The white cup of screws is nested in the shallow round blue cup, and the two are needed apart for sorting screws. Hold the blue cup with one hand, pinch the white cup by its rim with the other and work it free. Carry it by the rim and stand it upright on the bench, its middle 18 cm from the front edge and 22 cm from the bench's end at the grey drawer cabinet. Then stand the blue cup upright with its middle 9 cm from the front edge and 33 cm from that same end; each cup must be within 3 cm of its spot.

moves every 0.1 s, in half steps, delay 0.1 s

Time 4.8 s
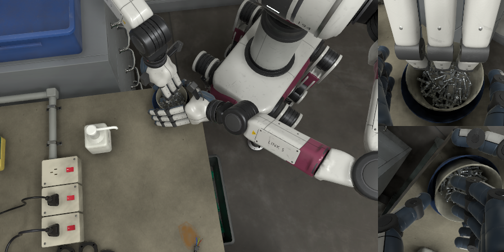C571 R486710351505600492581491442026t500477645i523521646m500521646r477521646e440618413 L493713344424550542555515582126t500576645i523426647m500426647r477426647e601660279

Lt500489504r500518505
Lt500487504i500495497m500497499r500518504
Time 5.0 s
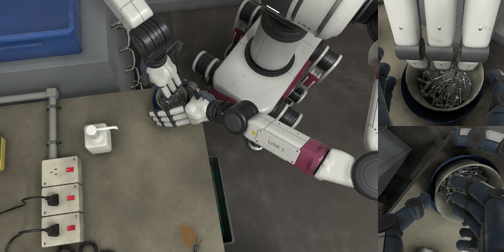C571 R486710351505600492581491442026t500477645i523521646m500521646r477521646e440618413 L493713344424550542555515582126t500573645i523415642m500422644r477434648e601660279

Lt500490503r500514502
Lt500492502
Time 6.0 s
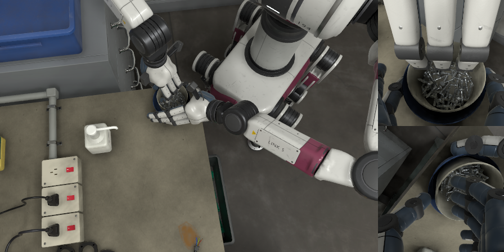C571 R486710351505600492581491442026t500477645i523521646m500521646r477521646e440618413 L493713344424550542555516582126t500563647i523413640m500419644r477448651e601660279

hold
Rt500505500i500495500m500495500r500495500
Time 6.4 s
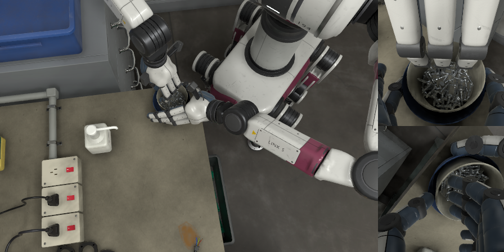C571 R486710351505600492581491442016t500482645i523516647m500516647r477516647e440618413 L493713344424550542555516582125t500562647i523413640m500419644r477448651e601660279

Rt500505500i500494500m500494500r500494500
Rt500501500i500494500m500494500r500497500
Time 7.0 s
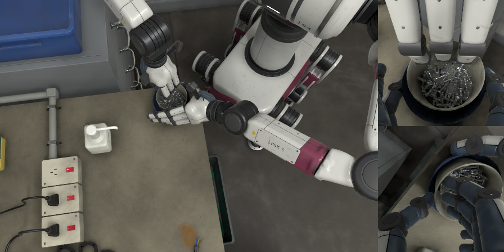C571 R486710351505600492581491442006t500484645i523511647m500507646r477513647e440618413 L493713344424550541555516582125t500562647i523413640m500419644r477448651e601660279

Rt500525488i500487495m500490495r500485495
Rt500528485i500485494m500488494r500485494
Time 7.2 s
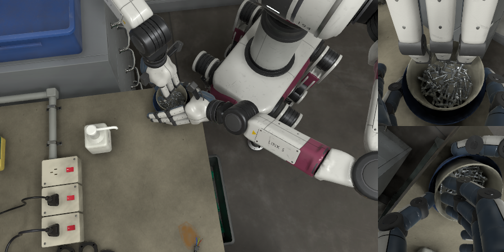C571 R486710351505600492581491442000t500485645i523510647m500503644r477511646e440618413 L493713344424550541555516582125t500562647i523413640m500419644r477448651e601660279

Rt500529484i500484493m500490495r500484493
R502494498498500498500t500529483i500483492m500492496r500483493
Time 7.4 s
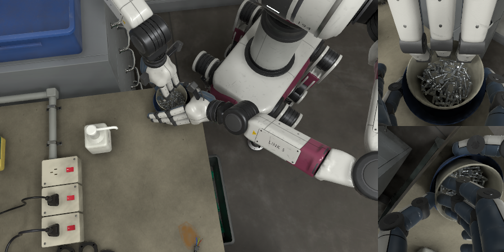C571 R486710351505600492581491442000t500486645i523509646m500502644r477511646e440618413 L493713344424550541555516582125t500562647i523413640m500419644r477448651e601660279

R500484500495500493500
R500470500494500491500
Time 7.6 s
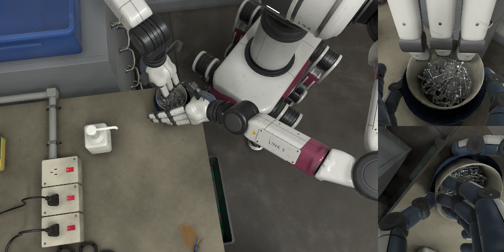C571 R485708351507599490581489442000t500487644i523509646m500502644r477511647e439618415 L493713344424550542555516582125t500562647i523413640m500419644r477448651e601660279

R498458502494500491500r500483492
R491450504495502493500e495494546
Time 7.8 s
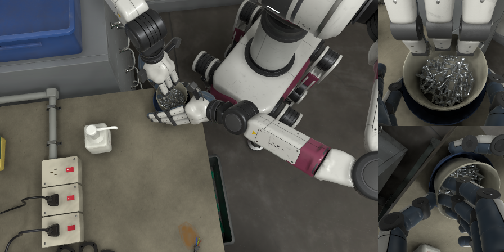C571 R485704351510599488580485442000t500487644i523509646m500502644r477512647e439617419 L493713344424550542555515582125t500562647i523413640m500419644r477448651e601660279

R482442510497504495500e496496550
R475438513498506498500
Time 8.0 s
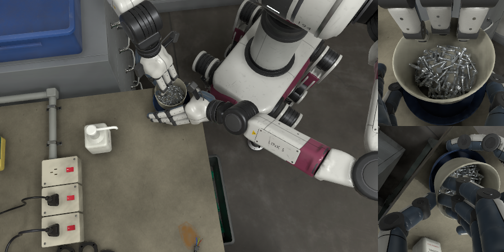C571 R484698352512598487579483441000t500487644i523509646m500502644r477512647e438616424 L493713344424550542555515582125t500562647i523413640m500419644r477448651e601660279

R471438514500506500500
R473444513500506500500
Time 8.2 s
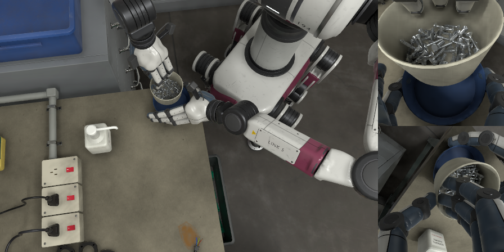C571 R481692353512598486578482440000t500487644i523509647m500502644r477512647e438615430 L493713344424550542555515582125t500562647i523413640m500419644r477448651e601660279

R477458512500506500500
R484474507 L500500500
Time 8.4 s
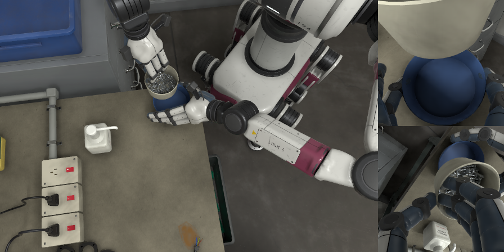C571 R478687354511598486576482438000t500487644i523509647m500502644r477512647e439613433 L493713344424550542555515582125t500562647i523413640m500419644r477448651e601660279

hold
Rt500527485m500490495r500481491
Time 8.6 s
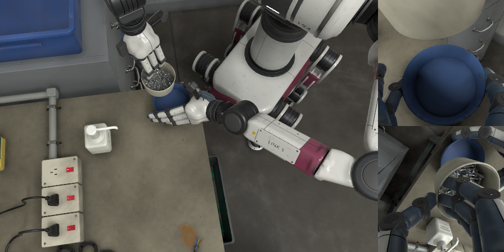C571 R477685355511598486576482437000t500487644i523509647m500502644r477512647e439613434 L493713344424550542555515582125t500562647i523413640m500419644r477448651e601660279

hold
hold
R496496481500506500500
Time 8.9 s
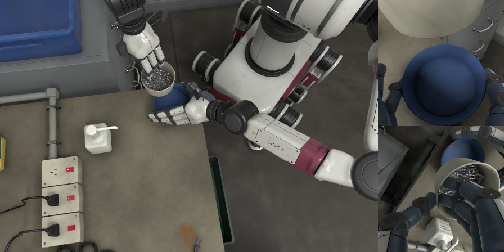C571 R477685355511598486576482437000t500487644i523509646m500502644r477512647e439613434 L493713344424550542555515582125t500562647i523413640m500419644r477448651e601660279

R490492459500512500500
R483488433500520498500
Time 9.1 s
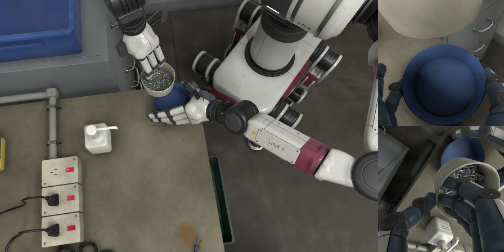C571 R477685352511598486574483435000t500487644i523509646m500502644r477512647e439612431 L493713344424550541555516582125t500562647i523413640m500419644r477448651e601660279

R480486418498524500500e510488433
R481494406498528500500
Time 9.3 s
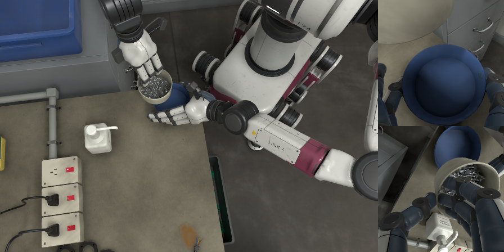C571 R475684345510598485569482430000t500487644i523509647m500502644r477512647e440610424 L493713344424550542555515582125t500562647i523413640m500419644r477448651e601660279

R486508401500528500500
R492524400500528500500
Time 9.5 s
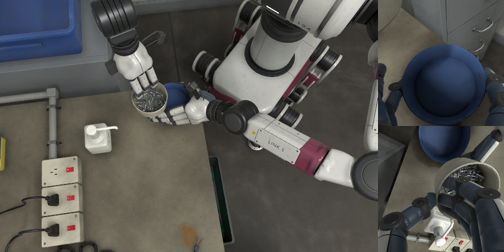C571 R473683335509598484561482423000t500487644i523509647m500502644r477512647e442609414 L493713344424550542555515582125t500562647i523413640m500419644r477448651e601660278

R497538405498528502500
R496556420498526502500e518526422
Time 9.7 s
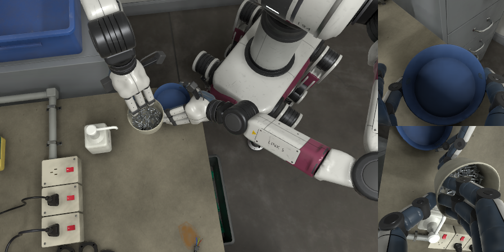C571 R472687324507598484554483417000t500487644i523509647m500502644r477512647e445610404 L493713344424550542555515582125t500562647i523413640m500419644r477448651e601660278

R495570434498522502500e514538433 Le498494500
R494576458498514500500
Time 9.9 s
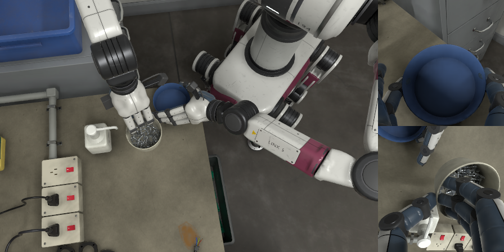C571 R472693316505599484546483413000t500487644i523510647m500502644r477512647e447614397 L493713344424550541555515582125t500562647i523413640m500419644r477448651e601660278

R495570476498508500500
R498556491498506502500
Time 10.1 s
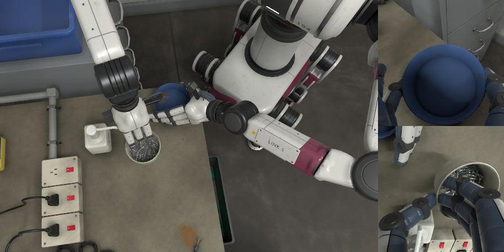C571 R471701312505598483542483411000t500487644i523510647m500502644r477512647e448617393 L493713344424550541555515582125t500562647i523413640m500419644r477448651e601659278

R499542496
R498532500
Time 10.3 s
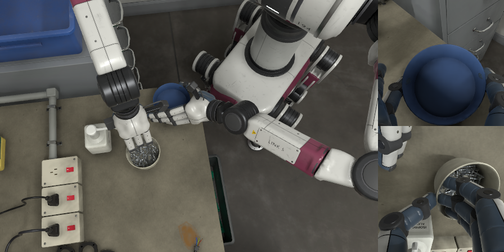C571 R471706311504598483541483410000t500487644i523510647m500502644r477512647e448619391 L493713344424550541555515582125t500562647i523413640m500419644r477448651e601659278

R498528500
R500516500
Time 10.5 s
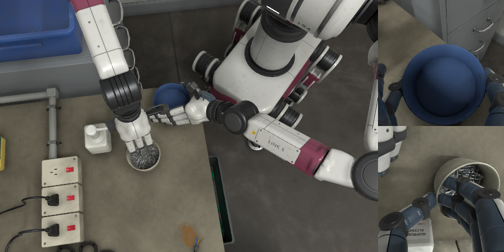C571 R471710311504598483540483410000t500487644i523510647m500502644r477512647e448620391 L493713344424550542555515582125t500562647i523413640m500419644r477448651e601659278

R500504498
hold
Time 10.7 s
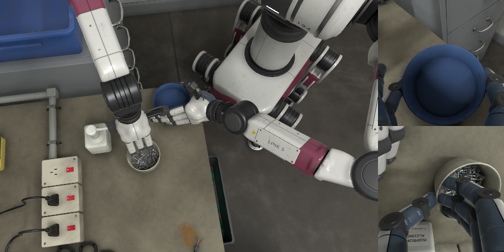C571 R471711311504598482540482410000t500487644i523510647m500502644r477511647e448621391 L493713344424550542555515582125t500562647i523413640m500419644r477448651e601659278

hold
hold
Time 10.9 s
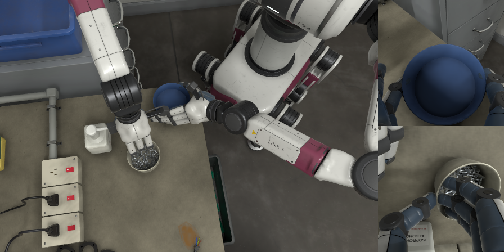C571 R471711311504598482540482410000t500487644i523510647m500502644r477511647e448621391 L493713344424550542555515582125t500562647i523413640m500419644r477448651e601659278

hold
Rt500515493i500490496m500494497r500489495
Rt500501500i500499500m500499500r500499500
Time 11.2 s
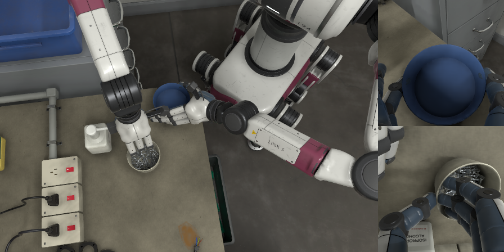C571 R471711311504598482540482410000t500487644i523510647m500502644r477512647e448621391 L493713344424550542555515582125t500562647i523413640m500419644r477448651e601659278

Rt500499500i500501500m500501500r500501500
Rt500498500i500503500m500503500r500503500
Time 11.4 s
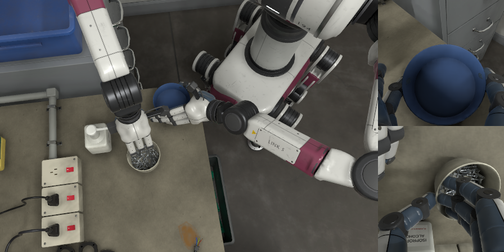C571 R471711311504598482540482410001t500485645i523511647m500503644r477513647e448621391 L493713344424550542555515582125t500562647i523413640m500419644r477448651e601659278

Rt500497500i500504500m500504500r500504500
Rt500493500i500509500m500512501r500508500
Rt500490500i500510500m500514502r500508500
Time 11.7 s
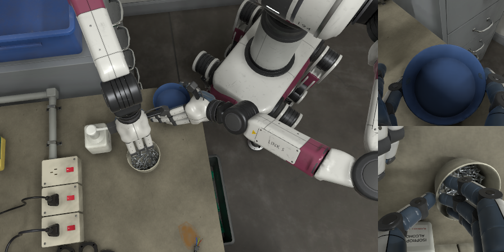C571 R471711311504598482540482410004t500484645i523513647m500506644r477515647e448621391 L493713344424550542555515582125t500562647i523413640m500419644r477448651e601659278

Rt500494500i500507499m500513502r500505499
Rt500498500
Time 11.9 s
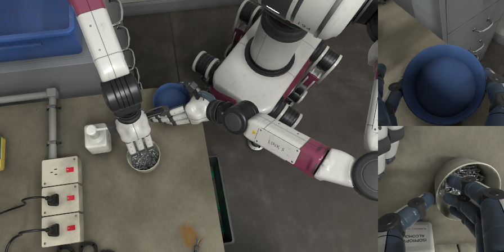C571 R471711311504598482540482410019t500478645i523520647m500515645r477520647e448621391 L493713344424550542555515582125t500562647i523413640m500419644r477448651e601659278

Ri500501500m500504501
R500492500
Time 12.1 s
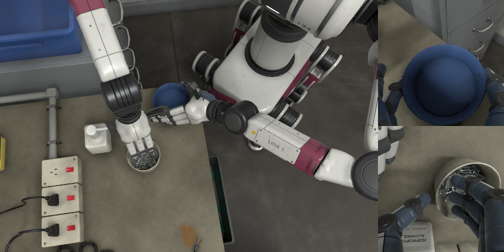C571 R471711311504598482540482410025t500477645i523521646m500519646r477521646e448621391 L493713344424550542555515582125t500562647i523413640m500419644r477448651e601659278

R500472500m500502500e496494511
R499446504
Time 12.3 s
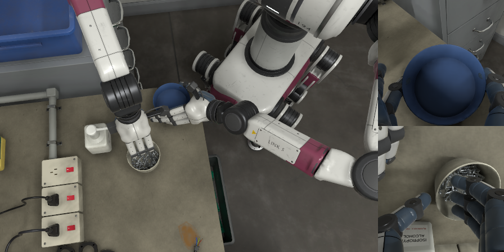C571 R471710311504598482540482410025t500477645i523522647m500520646r477521646e448620391 L493713344424550542555515582125t500562647i523413640m500419644r477448651e601659278

R494426511m500501500
R490412520
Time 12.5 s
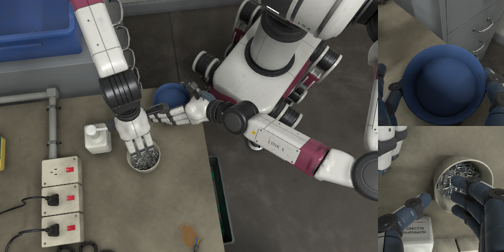C571 R471703311504598482540482410026t500477645i523522647m500521646r477521646e447616394 L493713344424550542555515582125t500562647i523413640m500419644r477448651e601659278

R485408532
R477410540e488466559
